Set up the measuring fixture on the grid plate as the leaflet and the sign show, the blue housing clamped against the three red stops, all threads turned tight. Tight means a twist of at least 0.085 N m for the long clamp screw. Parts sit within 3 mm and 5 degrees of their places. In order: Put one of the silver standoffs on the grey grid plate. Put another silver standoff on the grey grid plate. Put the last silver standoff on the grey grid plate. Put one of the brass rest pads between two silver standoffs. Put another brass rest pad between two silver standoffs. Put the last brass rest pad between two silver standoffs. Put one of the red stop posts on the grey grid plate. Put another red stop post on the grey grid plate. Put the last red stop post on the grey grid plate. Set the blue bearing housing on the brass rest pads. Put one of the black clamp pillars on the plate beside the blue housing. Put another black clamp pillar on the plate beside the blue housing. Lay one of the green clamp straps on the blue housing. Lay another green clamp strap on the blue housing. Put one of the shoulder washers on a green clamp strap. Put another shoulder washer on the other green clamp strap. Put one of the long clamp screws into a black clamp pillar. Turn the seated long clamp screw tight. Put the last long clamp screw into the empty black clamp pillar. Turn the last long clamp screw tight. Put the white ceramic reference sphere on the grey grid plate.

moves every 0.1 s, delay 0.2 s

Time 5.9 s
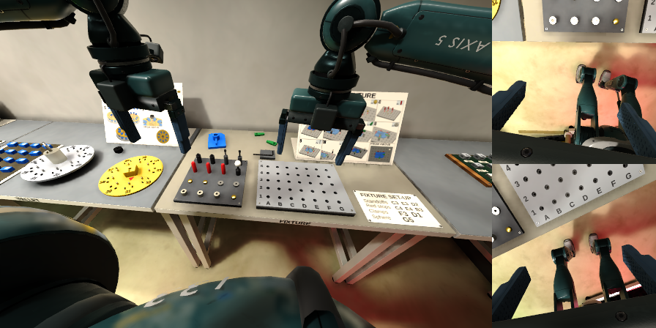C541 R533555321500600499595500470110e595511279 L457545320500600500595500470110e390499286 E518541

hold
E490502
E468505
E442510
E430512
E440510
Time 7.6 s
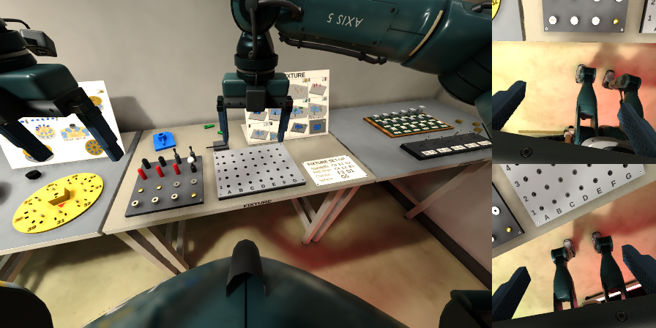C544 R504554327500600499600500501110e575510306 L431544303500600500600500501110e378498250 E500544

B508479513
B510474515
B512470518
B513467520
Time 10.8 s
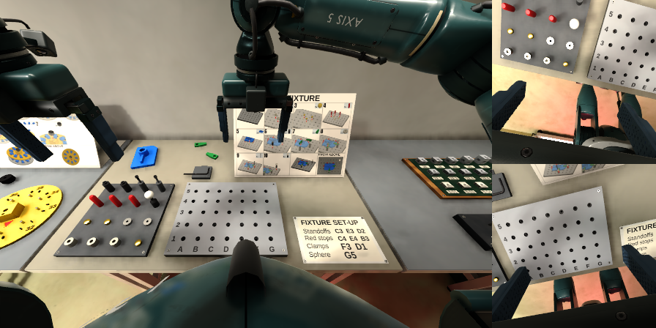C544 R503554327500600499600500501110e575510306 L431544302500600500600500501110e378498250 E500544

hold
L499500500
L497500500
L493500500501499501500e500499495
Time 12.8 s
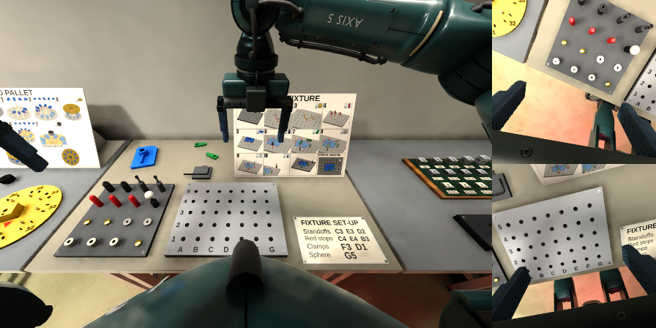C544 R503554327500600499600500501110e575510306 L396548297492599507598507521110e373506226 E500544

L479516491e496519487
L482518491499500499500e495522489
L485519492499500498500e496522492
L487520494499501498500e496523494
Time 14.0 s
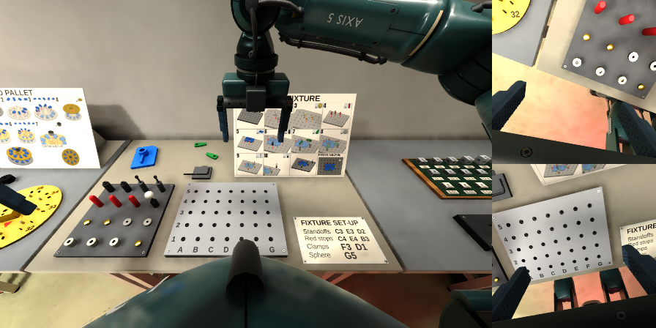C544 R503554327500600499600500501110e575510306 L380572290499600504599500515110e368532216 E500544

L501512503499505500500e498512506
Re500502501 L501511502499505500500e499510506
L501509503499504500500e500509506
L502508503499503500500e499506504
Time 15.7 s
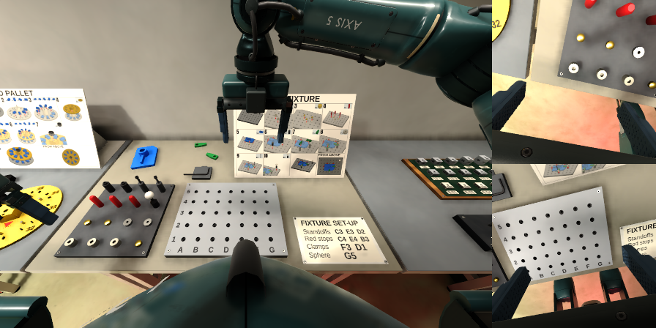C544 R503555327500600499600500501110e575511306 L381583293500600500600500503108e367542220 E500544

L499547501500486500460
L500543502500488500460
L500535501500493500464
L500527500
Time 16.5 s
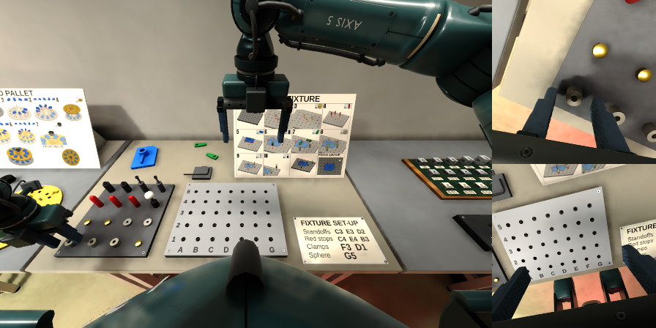C544 R503555327500600499600500501110e575511306 L381613293499600499597501526037e366541222 E500544

hold
L500500500500499500464
L500500500
hold
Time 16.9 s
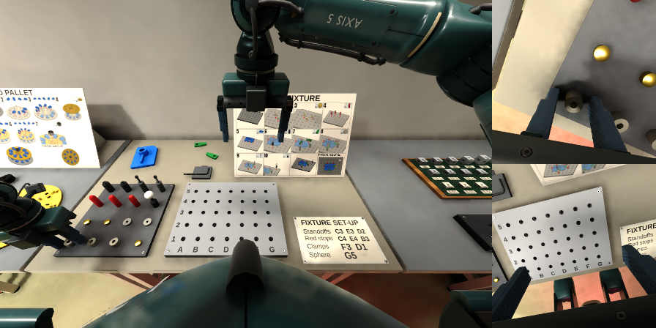C544 R503554327500600499600500501110e575511306 L381615293499600500597501526036e366541223 E500544

hold
hold
hold
R502500499 L500498500
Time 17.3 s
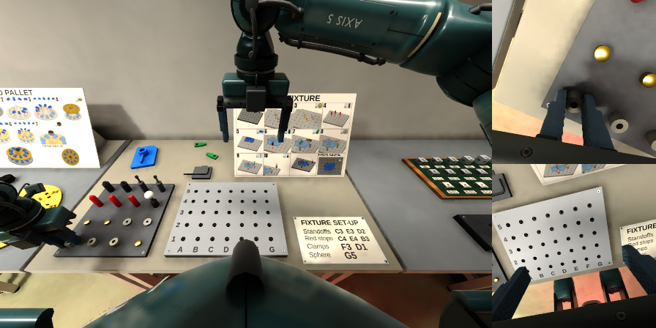C544 R503554327500600499600500501110e575511306 L381615293499600500596501527019e366541223 E500544

R510501497 L501490500
R521502494 L505482501
R534504490 L519477503
R544505488e543504484 L534476506
R549505486e546504479 L546482509
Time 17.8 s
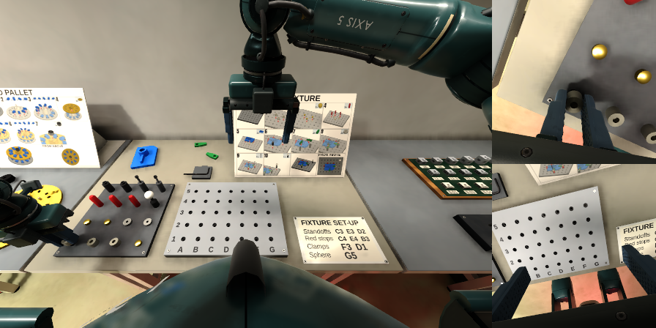C544 R508555326500600499600500501110e580511305 L382611293499600500596501527019e367541222 E500544

R550504486 L552489510
R550505485 L554494510
R550505486 L554497509
R550505486 L554499510
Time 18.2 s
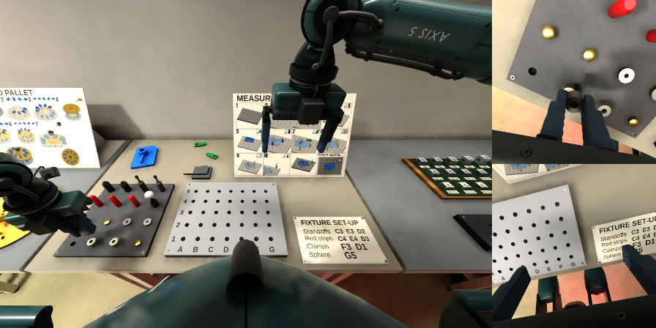C544 R527557320499600500600501501110e598514297 L400604297499600500596501527019e365540231 E500544

R551505485 L554500510
R550506485e535514461 L554500510
R550505486e532513458 L555501510e520493559
R549505486e528514457 L555500510
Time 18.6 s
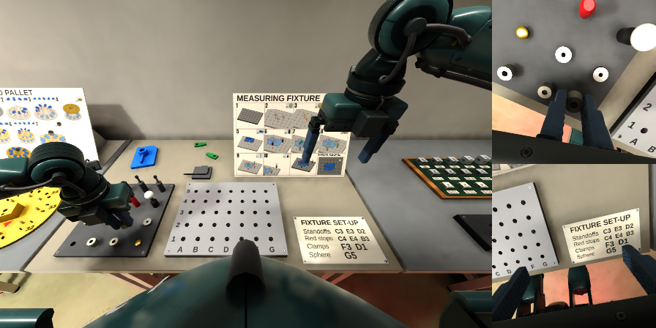C544 R551559313499600500600501501110e620522279 L425603302499600500596501527019e369538259 E500544

R547505487 L554500511
R537504489 L554500510
R525502493500500499500 L553500510500500499500
R512501497 L554501511
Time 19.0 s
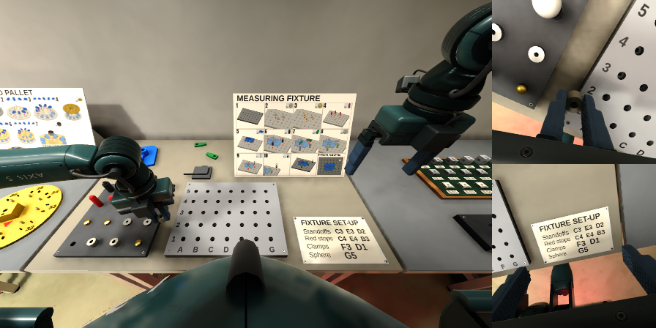C544 R569561308499600500600501501110e628526265 L446603306499600500596501527019e378536278 E500544

L554501511
R500500500 L554502511e550499536
L553503510
L551505510
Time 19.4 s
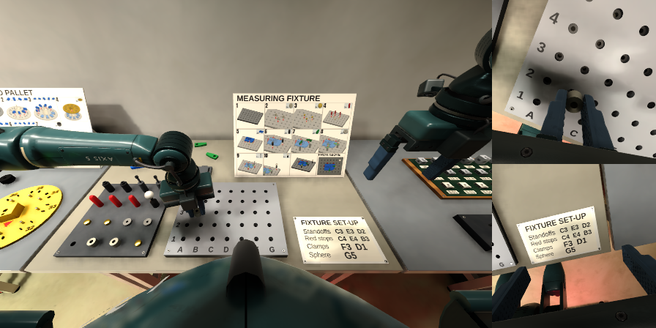C544 R576562306500600500600500501110e631529260 L469603311499600500596501527019e396537298 E500544

L546508509
R500500500 L534511507
L522513505
L510509502
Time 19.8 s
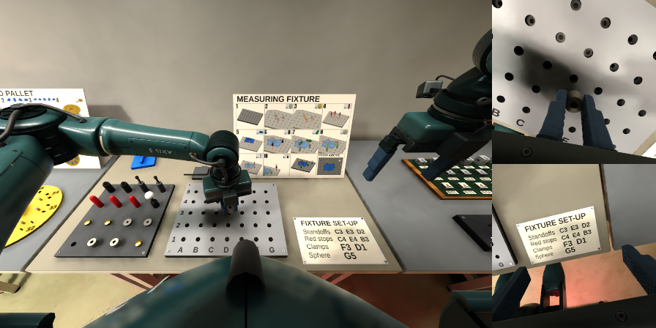C544 R576562306500600500600500501110e631529260 L490606315499600500596501527019e417538309 E500544

hold
hold
hold
L500502502
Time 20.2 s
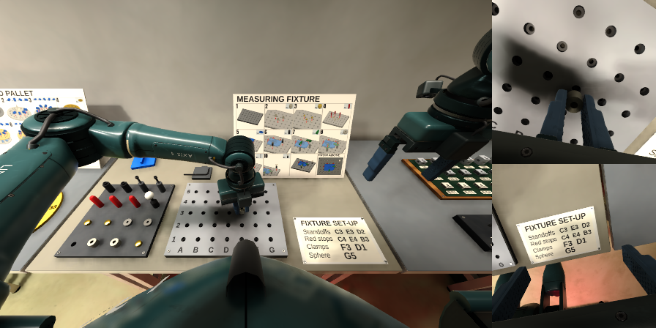C544 R576562306500600500600500501110e631529259 L496610316499600500596500527019e423541311 E500544

L501505503
L501506502
L500505501
L500505500
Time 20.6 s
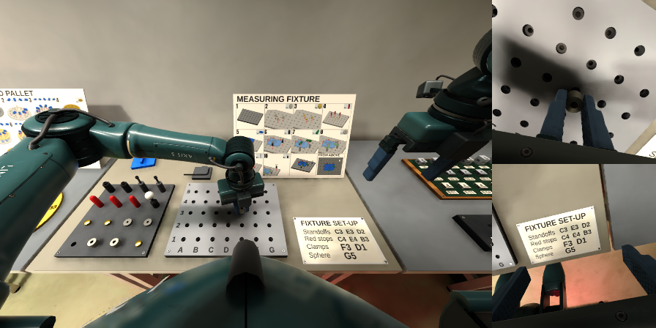C544 R576562306500600500600500501110e631529259 L496610317499600500596500527019e423541311 E500544

L500506500
L500505500
L500505500
L500503500
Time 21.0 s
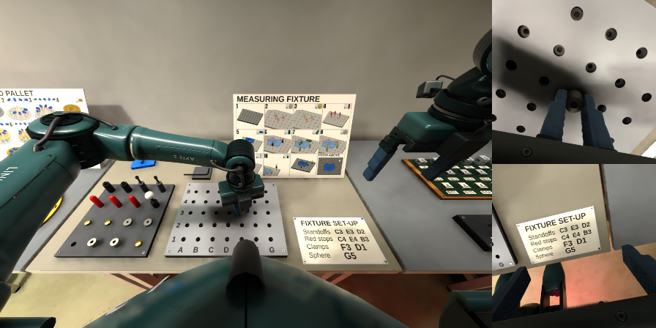C544 R576562306500600500600500501110e631529259 L496613317499600500596500527019e423543311 E500544

hold
L500502500499500500500
hold
hold
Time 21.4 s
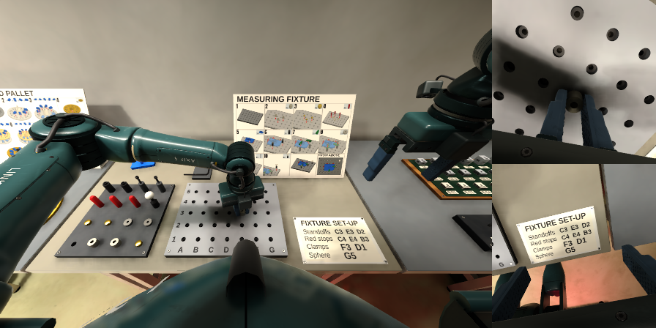C544 R576562306500600500600500501110e631529260 L496614317499600501596500527019e423543311 E500544

L500502500500500500513
hold
hold
hold
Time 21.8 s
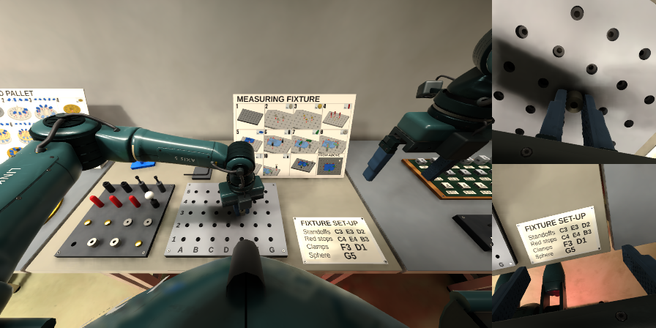C544 R576562306500600500600500501110e631529260 L496614317499600500596501527024e424543311 E500544

L500498500
L500491500
L497484499
L484481496
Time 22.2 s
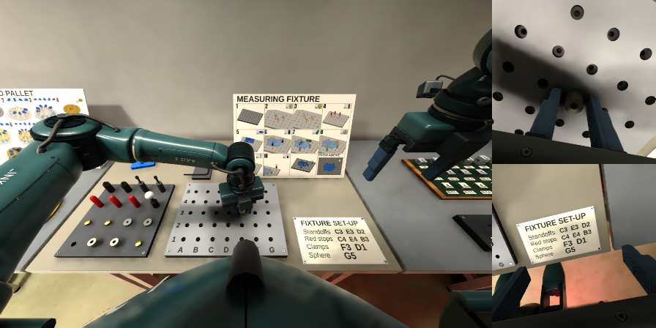C544 R576562306500600500600500501110e631529259 L496614317499600500596501527032e424543311 E500544

L468483493
L456488491
L450493489500500500504
L448497488
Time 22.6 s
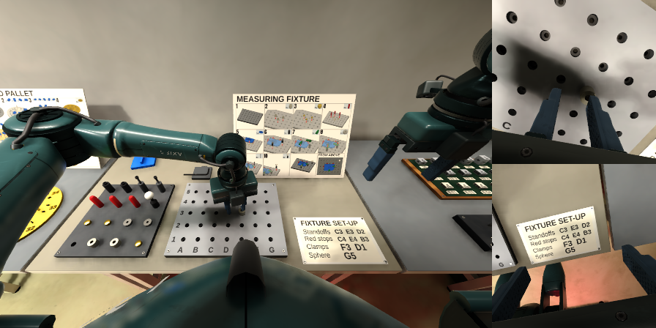C544 R576562306500600500600500501110e631529259 L490607316499600500596501527032e416539308 E500544

L446498488e451494467
L446499488
L447500488
L448500488
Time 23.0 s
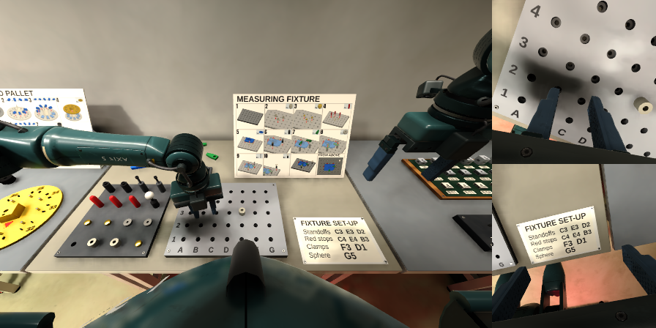C544 R576562306500600500600500501110e631529259 L468605311500600500596500527036e395537297 E500544

L447500488
L446500488
L447500488
L447500488
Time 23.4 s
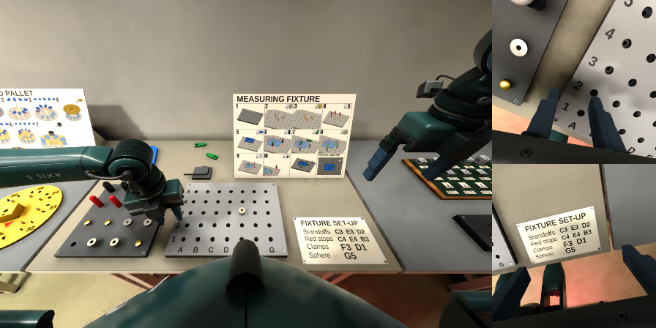C544 R576562306500600500600500501110e631529259 L445605305500600500596500527036e377537277 E500544

L448501489500500500500
L448502489
L447503489
L450505489e499505452
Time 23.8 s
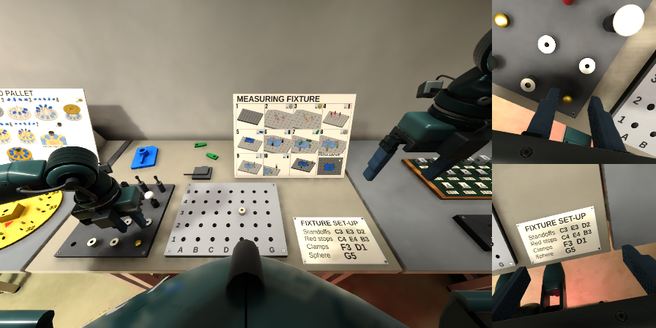C544 R576562306500600500600500501110e631529259 L423605300500600500596500526036e367539251 E500544

L455508490e501505461
L467511493e502505474
L479512496
L490509498
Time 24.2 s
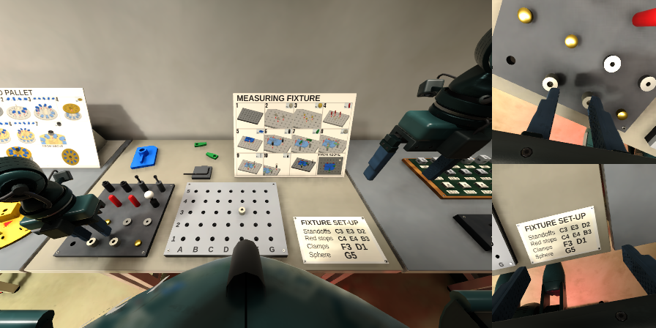C544 R576562306500600500600500501110e631529260 L402606295501600499596500527036e365540230 E500544

hold
L500500500
hold
L500501500
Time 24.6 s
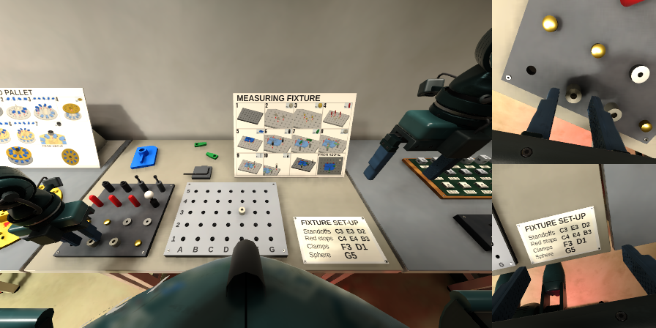C544 R576561306500600500600500501110e631529260 L396610294500600499596500526036e366540227 E500544

L500505500
L500510499
L500512499
L500511500
L500507501
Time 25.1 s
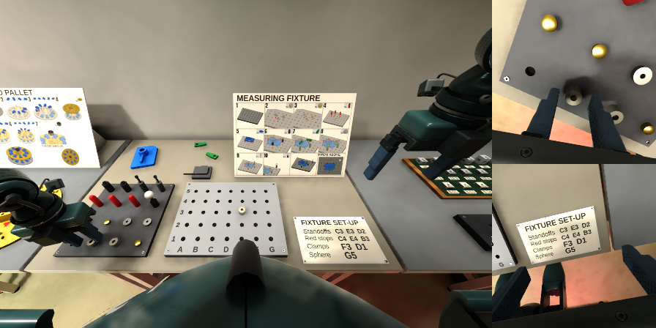C544 R576561306500600500600500501110e631529260 L396612294500600499596500526036e366540227 E500544

hold
L500500500
L500499499500500500464
hold
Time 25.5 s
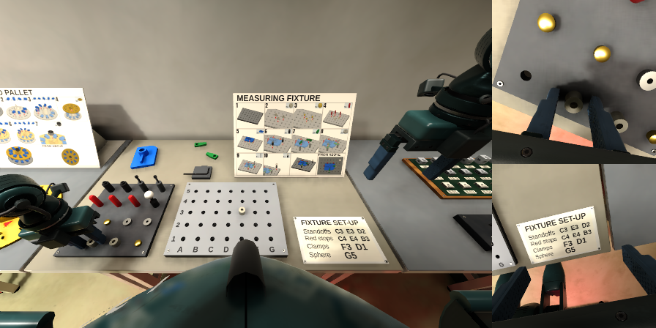C544 R576561306500600500600500501110e631529260 L396615294500600499596500526036e365540228 E500544

L500500500
hold
L500499500
L501492500
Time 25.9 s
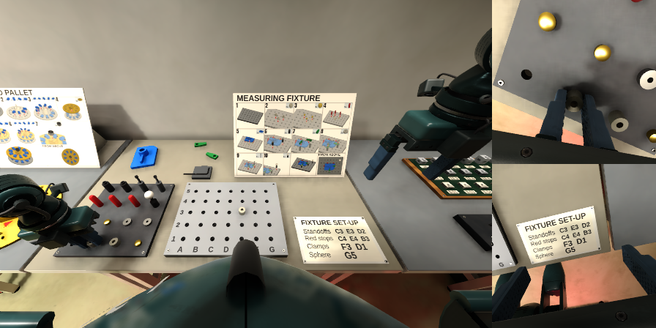C544 R576561306500600500600500501110e631529260 L396615293500600499596500526019e366540228 E500544

L505483501
L519479503
L535479505
L546484507
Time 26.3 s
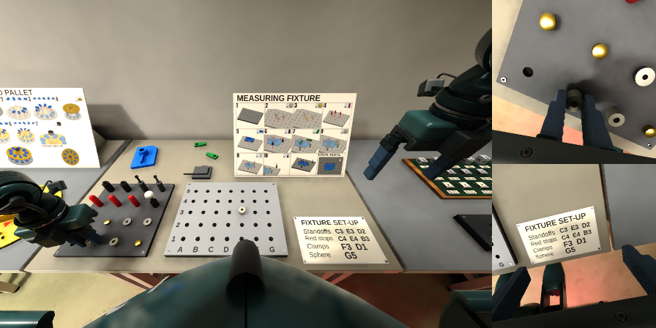C544 R576561306500600500600500501110e631529260 L397611294500600499596500526019e366540228 E500544

L550491507
L552496506
L553498507e509494556
Re500498499 L554499507e515493560
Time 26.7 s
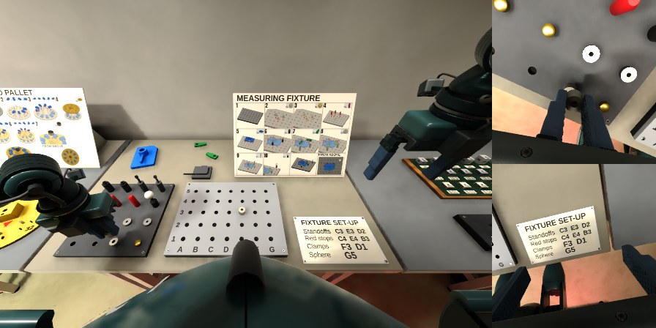C544 R576561306500600500600500501110e631529260 L414605296499600499596501527019e365539241 E500544

L553500507e522494561
L553500507
L553499507
L553500507
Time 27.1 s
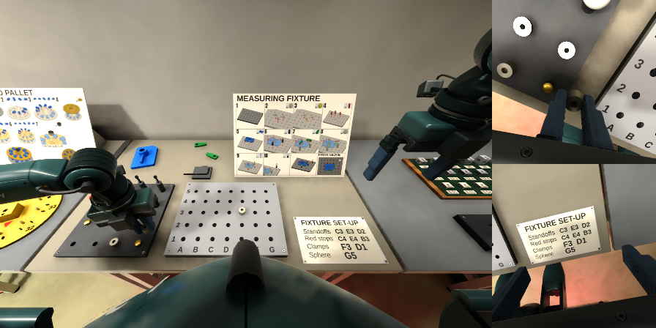C544 R576562306500600500600500501110e631528259 L437604300499600500596501526019e371537266 E500544

L553501508
L553502508e545500545
L552503508e549501540
L549505507501500500500e548504534
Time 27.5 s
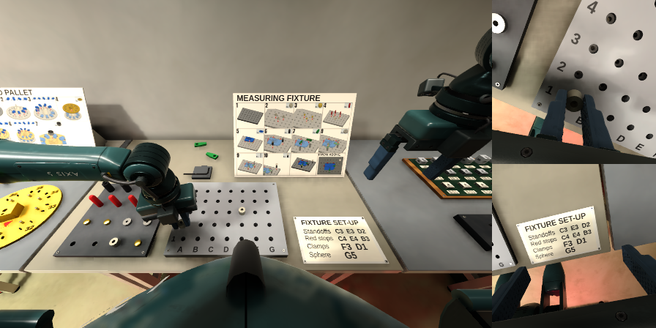C544 R576561306500600500600500501110e631528259 L460604303499600500596501527019e387537290 E500544

L545508506e544506527
L533511504
L521512503
L510508502
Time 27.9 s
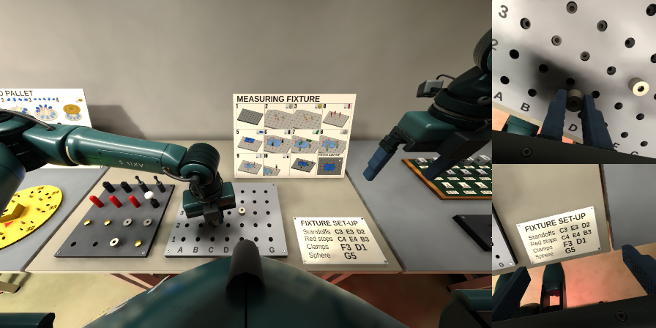C544 R576562306500600500600500501110e631528259 L481607306499600501596501527019e408538305 E500544

hold
hold
hold
hold
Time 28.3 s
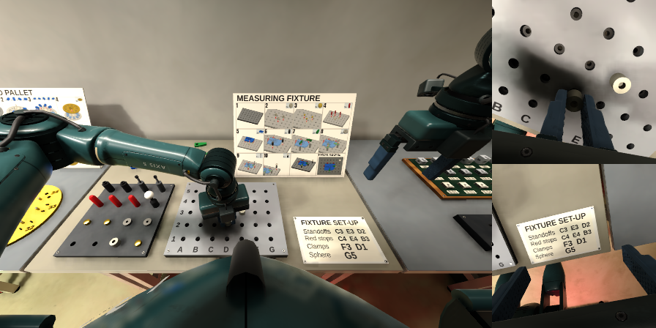C544 R576562306500600500600500501110e631528259 L486610307500600501596500527019e413540307 E500544

L500502500
L500504500
L500506500
L500506500
L500506500
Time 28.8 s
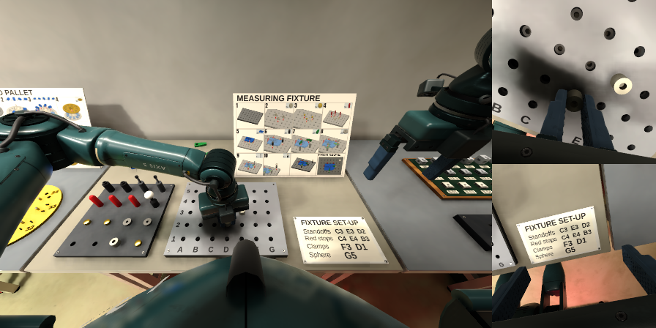C544 R576562306500600500600500501110e631528259 L486611307500600501596500527019e413541307 E500544

L500505500
L500503500
hold
hold
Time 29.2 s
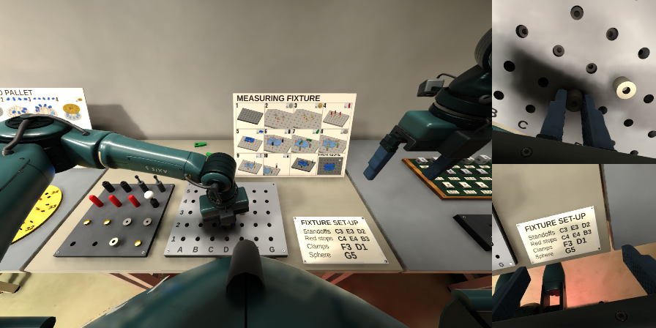C544 R576562306500600500600500501110e631528259 L486613307500600501596500527019e413542307 E500544

L500502500499500500513
hold
L500502500500500500500
hold
L500495500
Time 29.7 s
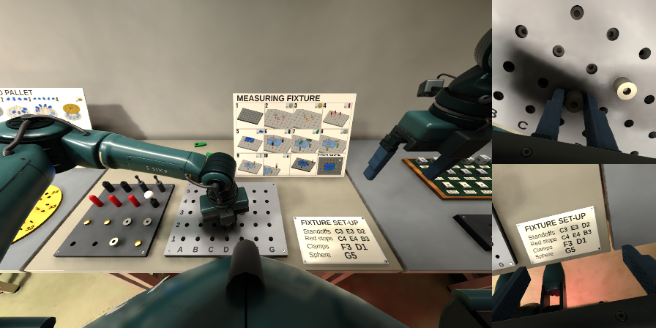C544 R576562306500600500600500501110e631528259 L486613307499600500596501527029e413542307 E500544

L499488500
L491483498500501500500
L476482496500503500500
L462485494500505500500
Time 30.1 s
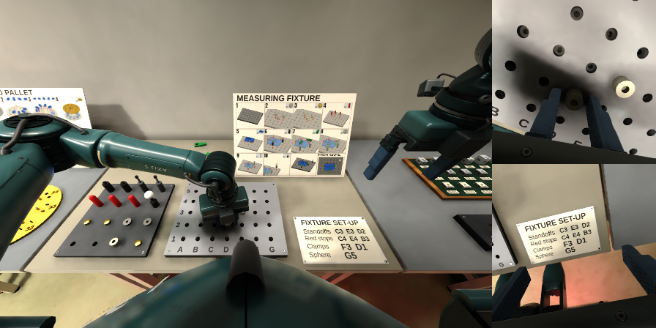C544 R576562306500600500600500501110e631528259 L486611307500600500596500526032e413541307 E500544

L454490492500506500500
L450495491500506500504
L449497491500505500500e454495460
L448499491499505501500e456494456
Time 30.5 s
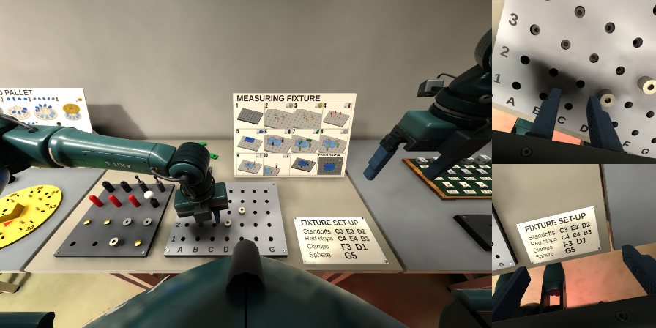C544 R576562306500600500600500501110e631528259 L472605305500600501598500520032e398537299 E500544

L449499492499506501500e460497452
L449500492500506501500
L449501492500505500500
L449502491500505500500
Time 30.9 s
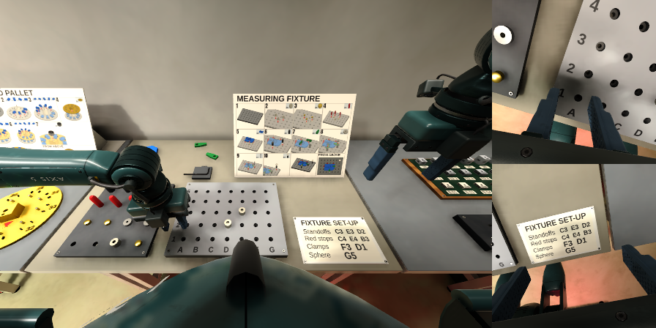C544 R576562306500600500600500501110e631528259 L450604301500600500599500512036e379536280 E500544

L449502491500506501500
L450504492500505501500
L453507493500503501500
L462510494500502501500
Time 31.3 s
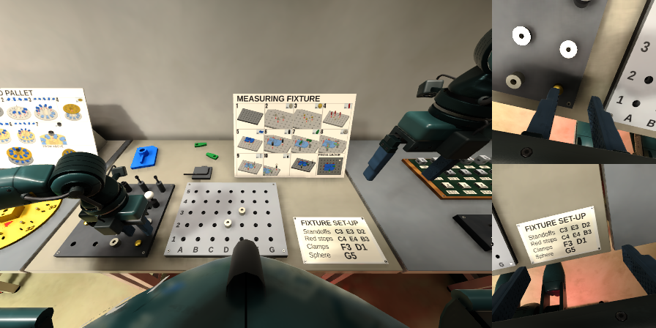C544 R576562306500600500600500501110e631528259 L429605297500600500600500504036e368538255 E500544

L475512496
L486510498
L494505499
hold
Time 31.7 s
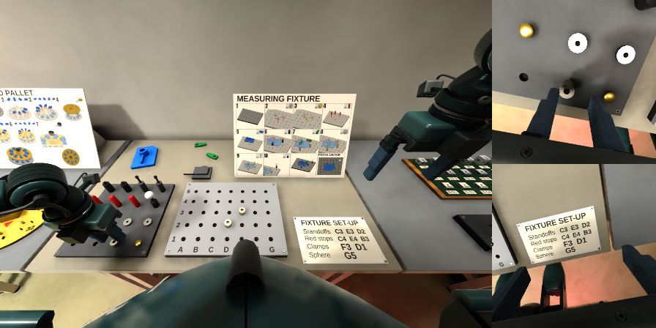C544 R576562306500600500600500501110e631529259 L413609294500600500600500501036e365540238 E500544

L500500500500500500500
hold
L500503501
L500508501
L500511501
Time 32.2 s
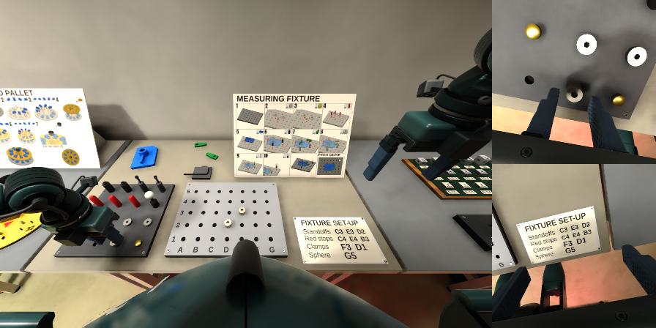C544 R576562306500600500600500501110e631528259 L411610294499600500600501500036e365540237 E500544

L500512500
L500509500
L501504500
hold
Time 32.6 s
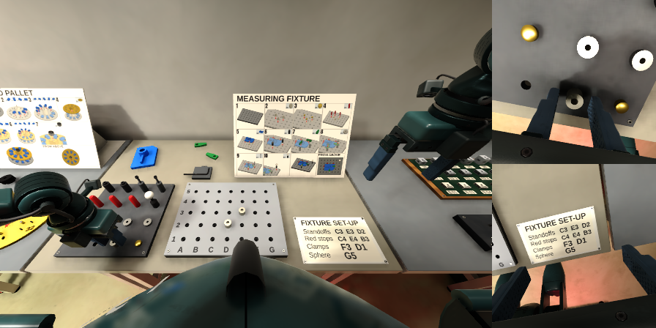C544 R576562306500600500600500501110e631528259 L411614294499600500600501501036e365540238 E500544

hold
L500500500500500500464
hold
hold
